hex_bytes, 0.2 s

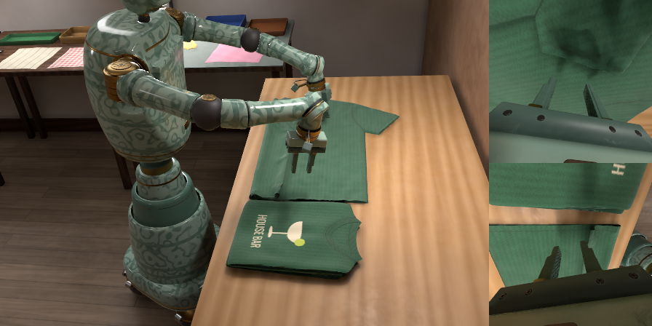R 87 881 1254, -17 98 3, -98 -17 -10, 36. L 204 946 1660, 16 98 -12, 58 0 81, 51. Base. Camera 993, -5 56 83, 100 10 0

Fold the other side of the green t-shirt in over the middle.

800800800800800800AB27C57F77C88017E17EC891800800800
